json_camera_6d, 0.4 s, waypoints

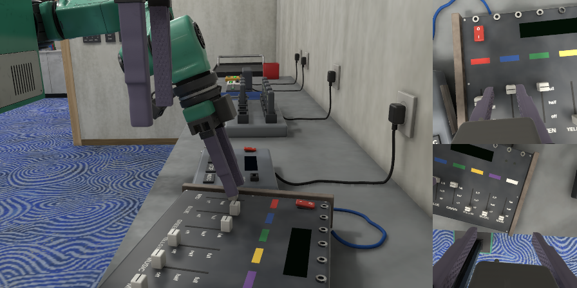R -59 -39 385, 3 96 28, -9 28 -96, 80. L 27 62 637, 36 92 18, -26 28 -92, 32. Camera 1206, -3 -96 -28
{"right": {"position": [-0.059, -0.039, 0.385], "rotation": [0.996, 0.000, -0.092, -0.088, 0.281, -0.956], "gripper": 0.080}, "left": {"position": [0.027, 0.062, 0.637], "rotation": [0.896, -0.283, -0.343, -0.264, 0.281, -0.923], "gripper": 0.032}}

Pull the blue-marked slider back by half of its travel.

{"right": {"position": [-0.059, -0.040, 0.385], "rotation": [0.996, -0.001, -0.092, -0.088, 0.281, -0.956], "gripper": 0.080}, "left": {"position": [0.029, 0.091, 0.636], "rotation": [0.897, -0.281, -0.342, -0.265, 0.279, -0.923], "gripper": 0.032}}
